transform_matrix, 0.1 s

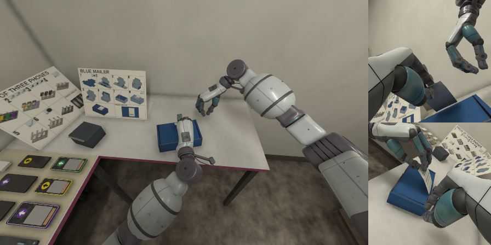R 732 -140 142, -2 4 -100, -6 100 5, 4, tips 21 46 154, 30 70 155, 6 70 154. L 646 -13 152, 85 13 -50, -50 -8 -86, 0, tips 21 -49 152, 30 -65 153, 6 -66 153. Base. Head -2 47. Camera 181 -3 652, 69 -2 -73, -3 -100 0
right matrix: -0.998 -0.064 -0.018 0.732 -0.065 0.997 0.045 -0.140 0.015 0.046 -0.999 0.142; gripper: 0.004; thumb: 0.021 0.046 0.154; index: 0.030 0.070 0.155; middle: 0.006 0.070 0.154
left matrix: 0.153 -0.497 0.854 0.646 -0.988 -0.083 0.129 -0.013 0.007 -0.864 -0.504 0.152; gripper: 0.000; thumb: 0.021 -0.049 0.152; index: 0.030 -0.065 0.153; middle: 0.006 -0.066 0.153
base: 0.000 0.000 0.000
head: -0.034 0.815

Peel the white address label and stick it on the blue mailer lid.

right matrix: -0.998 -0.064 -0.018 0.732 -0.065 0.997 0.045 -0.140 0.015 0.046 -0.999 0.143; thumb: 0.021 0.045 0.153; middle: 0.006 0.070 0.155
left matrix: 0.153 -0.497 0.854 0.640 -0.988 -0.083 0.129 -0.014 0.007 -0.864 -0.504 0.139; thumb: 0.021 -0.055 0.150; index: 0.029 -0.059 0.151; middle: 0.006 -0.062 0.152
head: -0.034 0.814
